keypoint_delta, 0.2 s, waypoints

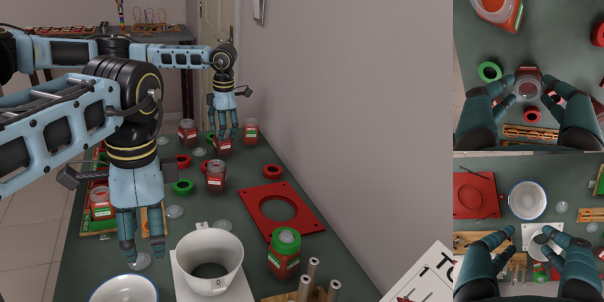R -111 349 349, 0 100 0, -23 0 97, 41, tips 19 -29 131, 19 29 131, -19 29 131, -19 -29 131. L -3 456 895, 0 100 0, 38 0 -92, 42, tips 19 29 131, 19 -29 131, -19 -29 131, -19 29 131. Base. Camera 538, 1 51 86, 100 -2 0

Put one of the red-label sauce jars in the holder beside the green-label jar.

R500500500499500501500499502i500500500m500500500r500501499 L500500500489500528512500473t500490500i500511499m500511499r500489499 B500500500
